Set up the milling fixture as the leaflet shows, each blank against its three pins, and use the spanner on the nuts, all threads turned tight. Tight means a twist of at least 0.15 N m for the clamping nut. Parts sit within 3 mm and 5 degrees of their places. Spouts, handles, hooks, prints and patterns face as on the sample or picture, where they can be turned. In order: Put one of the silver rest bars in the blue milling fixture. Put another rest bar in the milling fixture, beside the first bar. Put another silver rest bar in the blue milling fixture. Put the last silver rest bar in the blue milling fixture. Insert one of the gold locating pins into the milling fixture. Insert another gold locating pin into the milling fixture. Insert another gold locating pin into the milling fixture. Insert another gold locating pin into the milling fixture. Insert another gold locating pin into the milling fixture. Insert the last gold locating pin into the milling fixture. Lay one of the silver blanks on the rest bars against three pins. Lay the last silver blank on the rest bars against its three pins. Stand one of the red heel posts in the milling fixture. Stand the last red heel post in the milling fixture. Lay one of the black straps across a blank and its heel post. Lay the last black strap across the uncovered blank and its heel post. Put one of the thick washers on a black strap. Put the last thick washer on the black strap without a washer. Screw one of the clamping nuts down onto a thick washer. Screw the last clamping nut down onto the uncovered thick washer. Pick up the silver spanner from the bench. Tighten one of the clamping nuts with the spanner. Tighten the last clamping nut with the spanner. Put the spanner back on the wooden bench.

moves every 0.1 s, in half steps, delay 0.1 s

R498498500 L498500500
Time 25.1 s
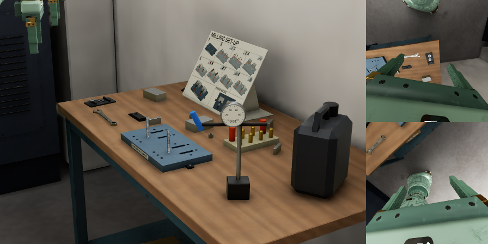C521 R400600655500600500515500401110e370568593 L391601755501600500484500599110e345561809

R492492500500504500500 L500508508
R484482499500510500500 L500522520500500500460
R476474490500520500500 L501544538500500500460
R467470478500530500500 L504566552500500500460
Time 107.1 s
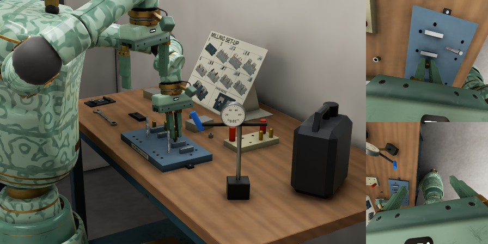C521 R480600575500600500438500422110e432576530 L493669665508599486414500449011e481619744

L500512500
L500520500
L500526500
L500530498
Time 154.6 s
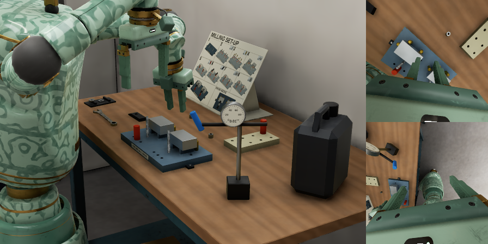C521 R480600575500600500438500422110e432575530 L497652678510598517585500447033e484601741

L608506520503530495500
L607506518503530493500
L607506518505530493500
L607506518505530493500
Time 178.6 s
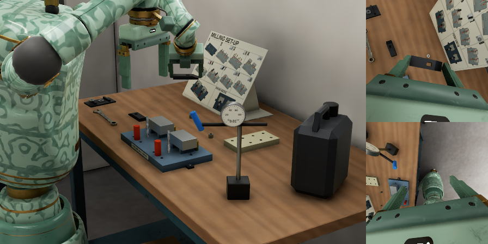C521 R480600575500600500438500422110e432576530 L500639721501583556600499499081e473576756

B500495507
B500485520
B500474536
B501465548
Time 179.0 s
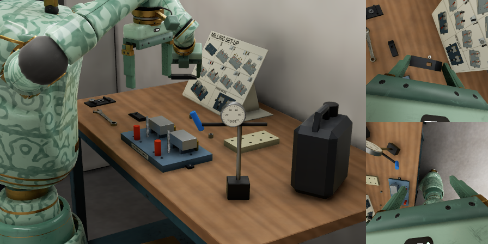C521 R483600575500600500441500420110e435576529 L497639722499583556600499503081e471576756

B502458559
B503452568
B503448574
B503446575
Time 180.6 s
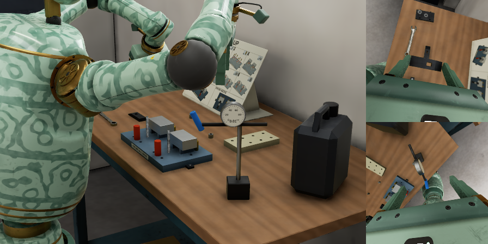C521 R523600585499600500487500401110e505576521 L465639720472583549586499551081e424576736

hold
L501498475
L504502448
L505510418
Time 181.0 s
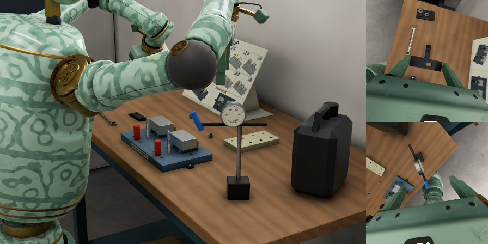C521 R523600585499600500487500401110e505576521 L465639717472583549586499551081e425575735

L505522397
L508530391e574504437
L512534392e573518435
L518536399
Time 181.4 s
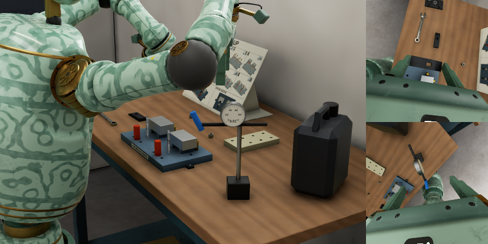C521 R523600584499600500487500401110e505576521 L467644696472582549586499551081e438574724

L520534413
L517532438
L511526463
L505516483
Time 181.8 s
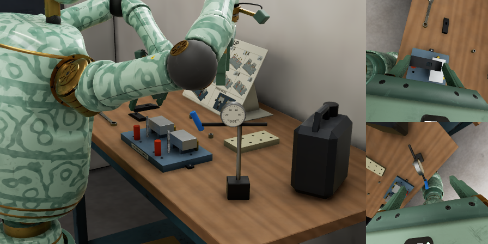C521 R523600584499600500487500401110e505575521 L470651680472582549586500551081e450578712

hold
hold
hold
L496504499
L495508497502498498500
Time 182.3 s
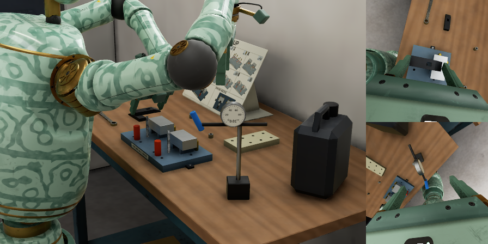C521 R523600584499600500487500401110e505575521 L471653679472583548586500551081e452580710

L495510497
L495510497
L496508499
L498506498
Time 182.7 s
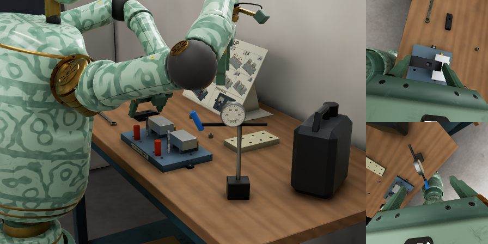C521 R523600584499600500487500401110e505575521 L470655679472583549586499552081e452581710

L500508500
L500512500
L500514500
L498516498
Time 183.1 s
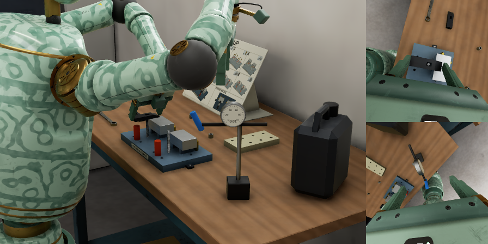C521 R523600584499600500487500401110e505575521 L470657679472583549586499552081e453583710

L498516498500502500500
L498516498
hold
L500502500
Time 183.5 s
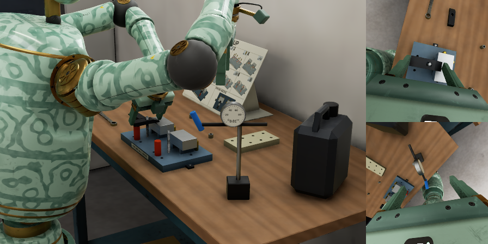C521 R523600584499600500487500401110e505575521 L470661678472583549586499551081e453586710

hold
hold
L500502500500500498510
hold
hold
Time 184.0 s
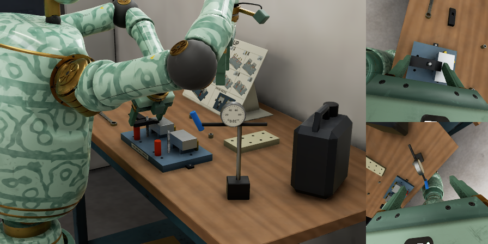C521 R523600584499600500487500401110e505575521 L470661678472583549586499551083e454586710

hold
L498496500e500504502
L498480500e496490503
L499464504e493476503
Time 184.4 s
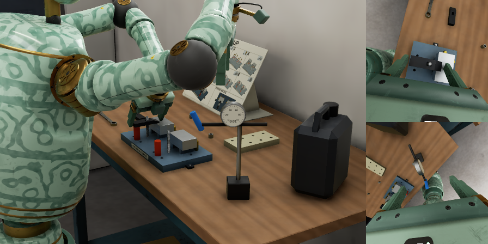C521 R523600584499600500487500401110e505575521 L470662678473583549586498551091e453587710

L496458521
L490466543498498500500
L486482568491498496500
L483500585482498489460
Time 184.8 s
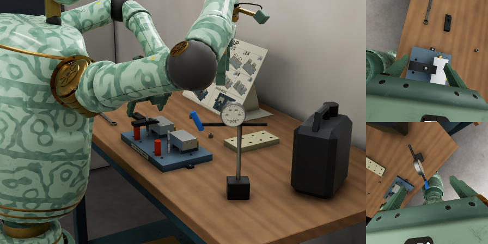C521 R523600584499600500487500401110e505576521 L469654683473583548586499551091e450581714

L479510594477498486460e401544612
L475512594475498486460
L475516592475498486500
L474520588475498484500
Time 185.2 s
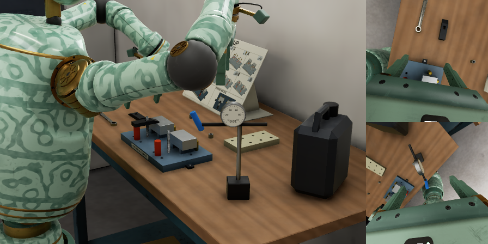C521 R523600585499600500487500401110e505576521 L465655702480592534585499553091e430589736

L476526588474498482500
L478530590474498482479
L482532587475498484500
L484532578477500484500
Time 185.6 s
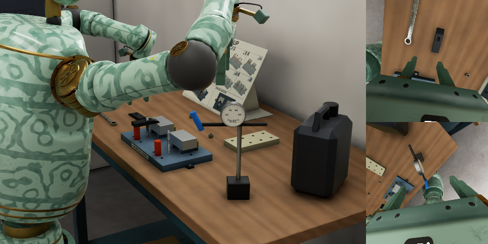C521 R523600584499600500487500401110e505576521 L461661721491598515584499554046e403601749

L489530559481500487500
L493524538488500490500
L497514517495500495500
hold
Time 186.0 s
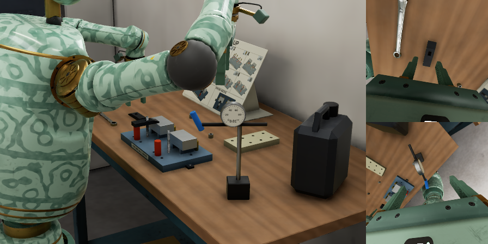C521 R523600585499600500487500401110e505576521 L458667734500600501584500554046e388607750

L500500500
hold
L500502500
L502512500
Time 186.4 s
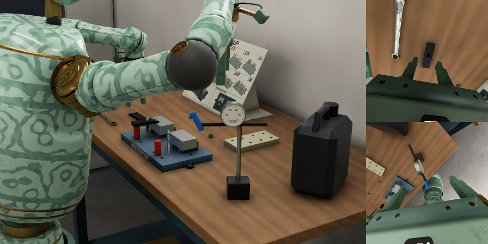C521 R523600584499600500487500401110e505576521 L458668735501600501584499554046e387607750

L504526501
L502536502
L500538502
L500536500
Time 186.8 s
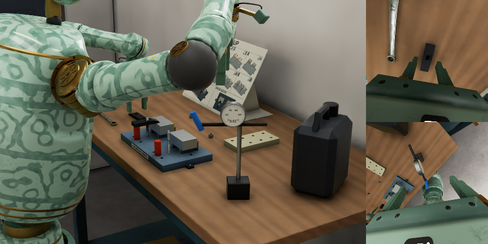C521 R523600585499600500487500401110e505576521 L459674735500600500584499554046e388609750

L500530500
L500518498
hold
hold
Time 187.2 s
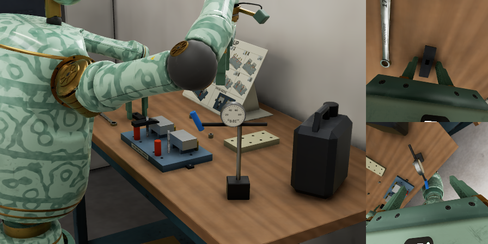C521 R523600585499600500487500401110e505576521 L459679735501600501584499554046e389612750

L500498500500500498460
L500498500500500500460
L498498500500500500466
hold
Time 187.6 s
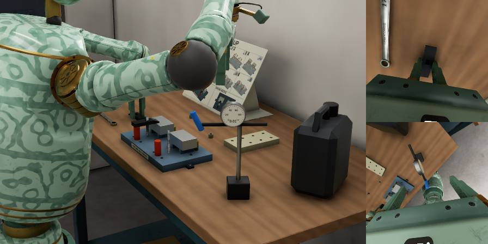C521 R523600585499600500487500401110e505576521 L459679735501600500584499554025e388612750

hold
hold
L500482492500502500500
L501466484500508500500
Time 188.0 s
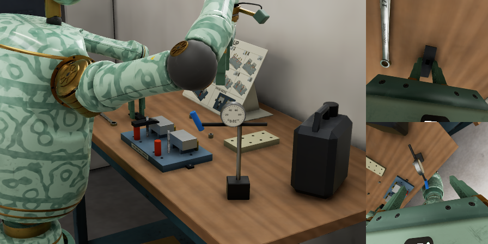C521 R523600585499600500487500401110e505576521 L459679735501600500584499554025e388612750

L503452461500520500500
L505446440500530500500
L507446428500536500500
L508448423500540500500
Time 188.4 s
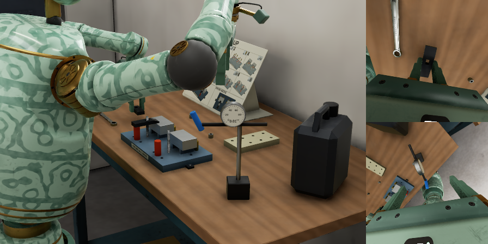C521 R523600585499600500487500401110e505576521 L460669726501600501592498540025e390609750

L510450423500540500500
L514450424500538500500
L516452424498538500500
L518454421498538502500
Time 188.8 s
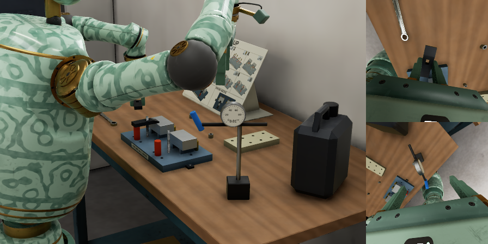C521 R523600585499600500487500401110e505576521 L462659710502600501599498512025e399605749

L518458421500538500500
L522458421500538500500
L524460420500540500500
L526464420500540500500
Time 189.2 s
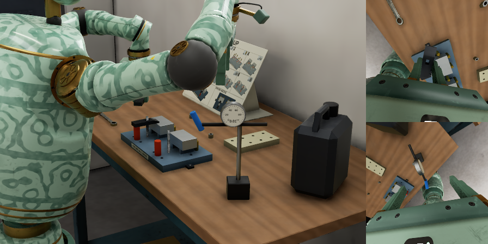C521 R523600585499600500487500401110e505576521 L466650693501600501599499484025e413600746

L528468419500538498500
L532470421500538498500
L534474420500538500500
L536478420500538500500
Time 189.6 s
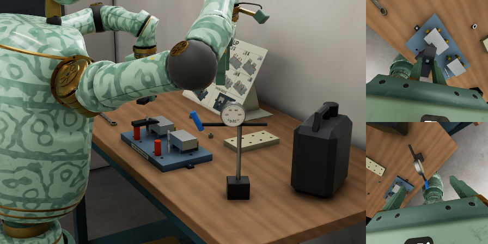C521 R523600585499600500487500401110e505576521 L473644676501600501590499456025e430595737

L538484420498538500500
L542492421498538498500
L545508424500538498500
L544524431500538498500
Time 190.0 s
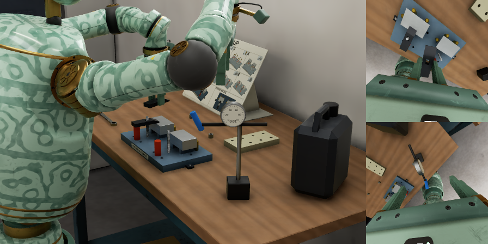C521 R523600584499600500487500401110e505576521 L481641659501600500574499433025e445594724

L535542449500536498500e537558450
L525554469500532498500
L513550485500524498500
L505538495500514500500
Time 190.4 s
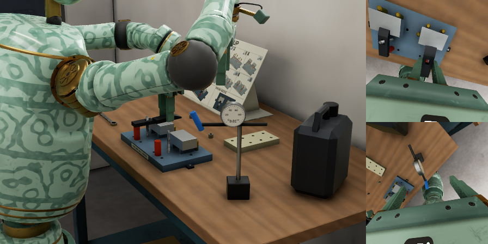C521 R523600584499600500487500401110e505576521 L488651649501600500555500417025e453604713

L500520500500506500500
hold
hold
hold
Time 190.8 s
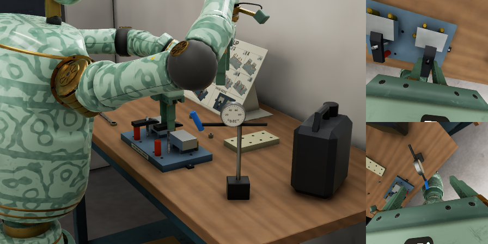C521 R523600584499600500487500401110e505576521 L488654649501600500552499414025e453609712

hold
L496504499
L491512498498502502500
L493512497
L496510499
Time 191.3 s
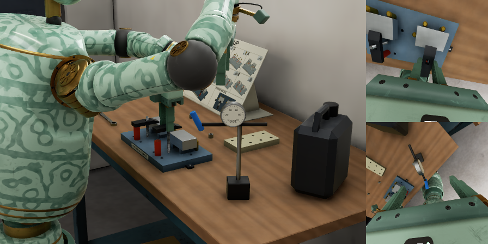C521 R523600584499600500487500401110e505576521 L487656649500600500551499414025e453610712

L498508498
L498508500
L498512500
L498518500
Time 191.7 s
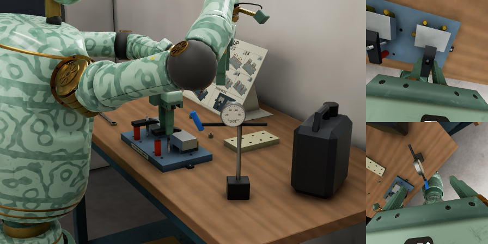C521 R523600584499600500487500401110e505576521 L487658649500600499551499414025e453612712

L500522498
L500520498
hold
L498502500
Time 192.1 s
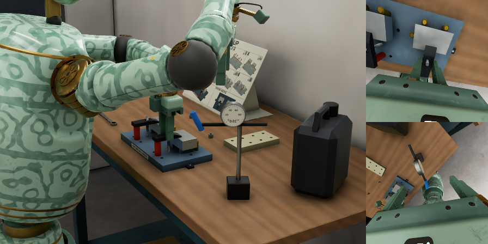C521 R523600584499600500487500401110e505576521 L487663649500600500551499414025e452615712

hold
hold
L498502500500500500510
hold
hold
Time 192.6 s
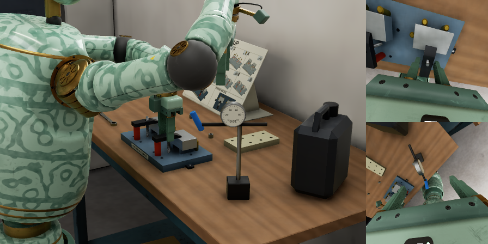C521 R523600584499600500487500401110e505576521 L487663649500600499551499414035e452616712

hold
L500486500
L500466500
L494454513
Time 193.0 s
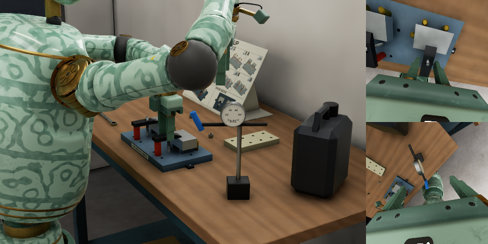C521 R523600584499600500487500401110e505576521 L487661649500600499551499414035e452615712

L485454537
L474464566500498500500e462480556
L462478589e442494572
L456488600500498502500e428498581
